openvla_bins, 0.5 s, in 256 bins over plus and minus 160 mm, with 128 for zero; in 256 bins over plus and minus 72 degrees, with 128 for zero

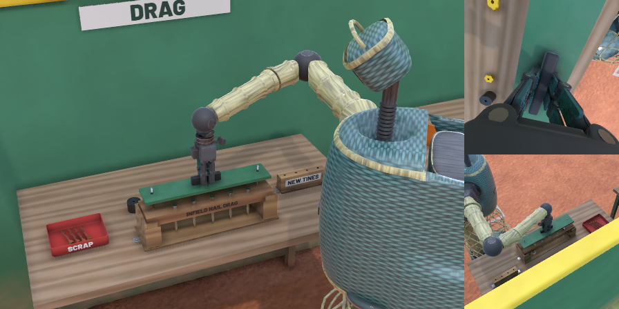R -92 83 2129, 1 87 50, 36 46 -81, 18. Camera 2116, 0 -86 -51

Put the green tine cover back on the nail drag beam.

128 149 141 128 128 128 0
